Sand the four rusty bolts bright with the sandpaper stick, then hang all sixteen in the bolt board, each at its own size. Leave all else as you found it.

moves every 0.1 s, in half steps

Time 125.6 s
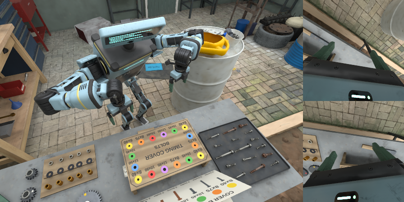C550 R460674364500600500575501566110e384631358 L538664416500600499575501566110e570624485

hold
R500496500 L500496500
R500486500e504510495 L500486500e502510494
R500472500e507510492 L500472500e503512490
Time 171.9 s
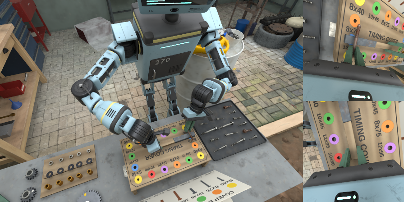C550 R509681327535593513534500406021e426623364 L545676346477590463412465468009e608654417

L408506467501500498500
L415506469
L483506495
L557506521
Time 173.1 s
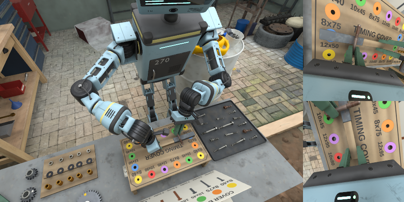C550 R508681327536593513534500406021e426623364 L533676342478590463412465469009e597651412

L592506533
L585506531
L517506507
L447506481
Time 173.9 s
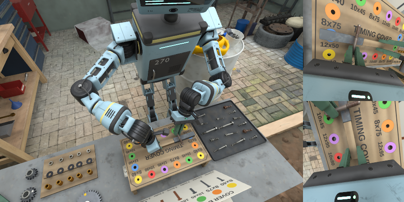C550 R508681327536592513534500406021e426623364 L534676342478590463412465469009e597651412

L592506533
L585506531
L517506505
L448506479
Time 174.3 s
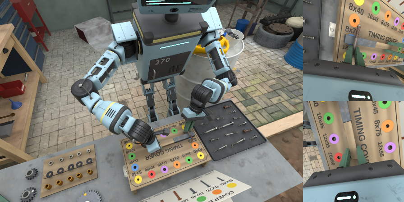C550 R508681327535593513534500406021e426623364 L543676345478590463412465468009e608655417

L409506467
L417506470
L483506495
L555506520
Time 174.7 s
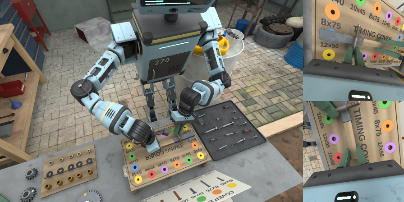C550 R508681327536592513534500406021e426623364 L533676342478590463412465469009e597652412

L592506533
L585506531
L517506507
L447506481
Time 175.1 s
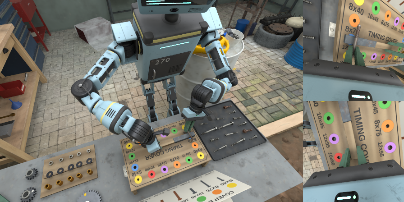C550 R508681327535593513534500406021e426623364 L543676345478590463412465468009e608654417

L409506467
L417506470
L483506495
L555506520
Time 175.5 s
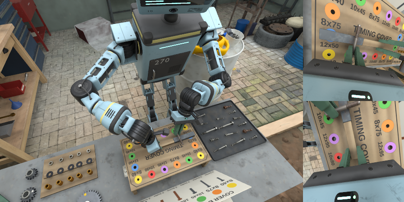C550 R508681327536593513534500406021e426623364 L531676341478590463412466468009e597651412

L593506531
L585506531
L519506507
L447506481
